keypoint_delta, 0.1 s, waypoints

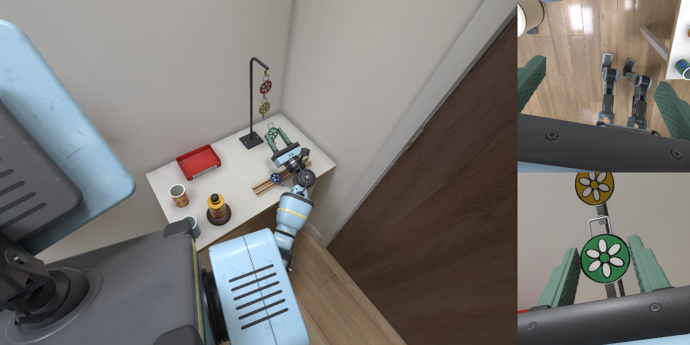R 72 630 632, -53 -34 77, 82 0 57, 49. L -609 318 300, 0 100 0, 94 0 33, 110. Base. Camera 808, 2 81 58, 100 -2 0

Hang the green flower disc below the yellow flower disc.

R500499499506501505495501497 L500500500 B500500500
